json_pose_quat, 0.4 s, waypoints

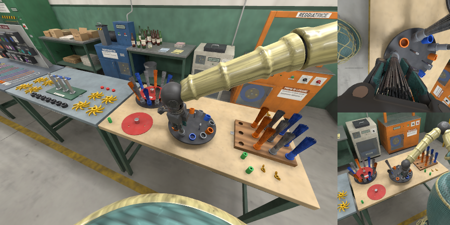R 547 86 170, 29 -11 -95, 93 -22 31, 27. Base. Camera 131 23 628, 72 21 -67, 28 -96 0
{"arm": {"position": [0.547, 0.086, 0.170], "rotation": [0.135, 0.777, 0.609, 0.081], "gripper": 0.027}, "base": [0.000, 0.000, 0.000]}

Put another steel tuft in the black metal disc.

{"arm": {"position": [0.552, 0.084, 0.155], "gripper": 0.000}}
